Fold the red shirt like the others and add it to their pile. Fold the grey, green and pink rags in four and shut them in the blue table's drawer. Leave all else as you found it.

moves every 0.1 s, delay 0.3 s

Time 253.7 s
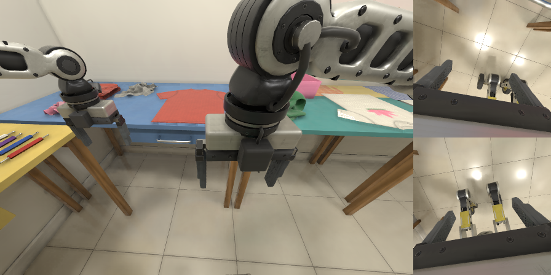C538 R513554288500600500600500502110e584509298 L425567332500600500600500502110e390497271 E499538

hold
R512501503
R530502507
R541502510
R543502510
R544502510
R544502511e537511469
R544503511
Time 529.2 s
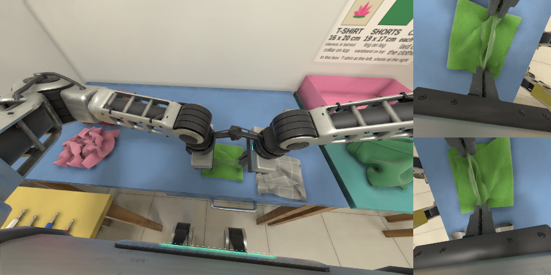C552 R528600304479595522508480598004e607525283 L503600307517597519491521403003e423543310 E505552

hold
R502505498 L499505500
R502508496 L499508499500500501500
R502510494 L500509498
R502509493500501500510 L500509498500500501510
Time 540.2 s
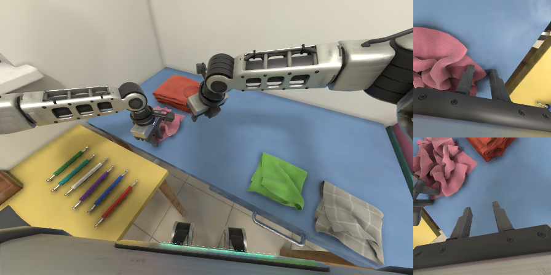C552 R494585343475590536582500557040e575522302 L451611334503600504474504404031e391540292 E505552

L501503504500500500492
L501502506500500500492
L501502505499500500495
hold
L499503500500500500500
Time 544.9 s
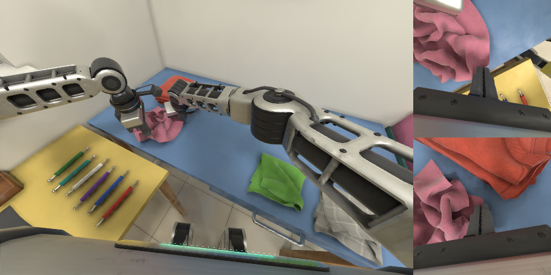C552 R469610369482589542594504533002e532543299 L448593331505600507530505405002e386535287 E505552

R503485497499503501500
hold
hold
R500500500
hold
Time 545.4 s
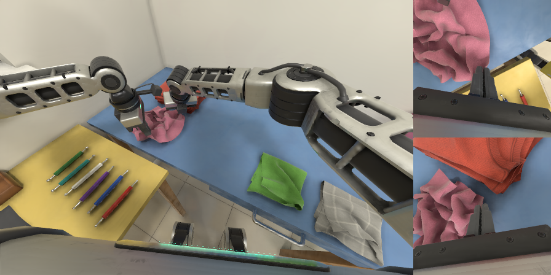C552 R472599366482589542596507525002e539535303 L448593331505600507530505405002e386535287 E505552

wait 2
R508485499499505501500 L505489495500497500500
R516471497499511503500 L511479489500494500500
R519464496498512503500 L514474487500493500500
R518465496497512503500 L513475487499493500500
R518466497498512503500 L512475488498493500500
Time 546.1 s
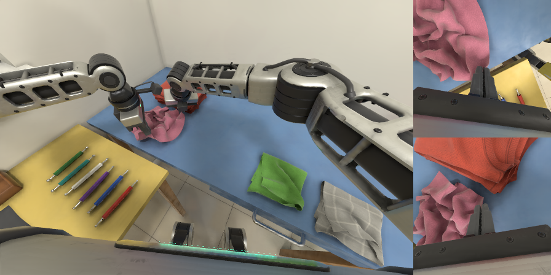C552 R473597366483589542597508523002e541533303 L449591330505600507532505405002e386534287 E505552

R518466497498512503500e516478500 L513475488499493500500e506488507
R518468500498509502500e514479499 L514474491499491499500
R517471504498506501500e510484499 L515473494499489499500
R517472506499505501500e511485498 L515472496499488499500
R518471506499505501500 L515472496499488500500
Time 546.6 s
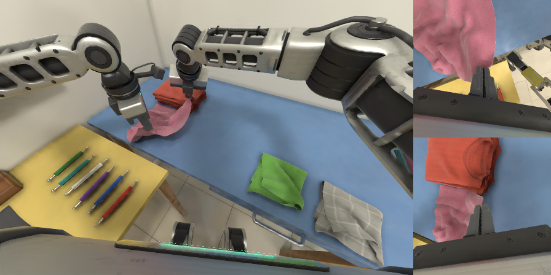C552 R484576364488590543599515498002e552522305 L457575322504600507546504411002e388529290 E505552

R518472505499505501500 L515472496499488500500
R517472506499505501500 L515472497499488499500
R517472506499505501500 L515472496499488499500
R517472505499505501500 L516472496499488499500
R518473505499505500500 L517473497498488498500
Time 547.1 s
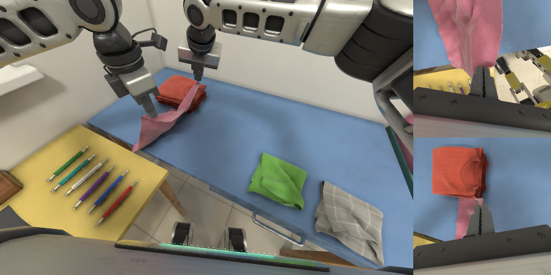C552 R493561367490590542598516489002e558514304 L464561320504600506563502422002e395523297 E505552

R517474504499505499500 L518474497498488497500
R516474504499504499500 L518475497499489496500e512480504
R516474504499504499500 L518474497499489496500e510473500
R516474504499504498500 L518474497498488496500e512477501
R515477504499503498500 L517476498498489496500e512483502
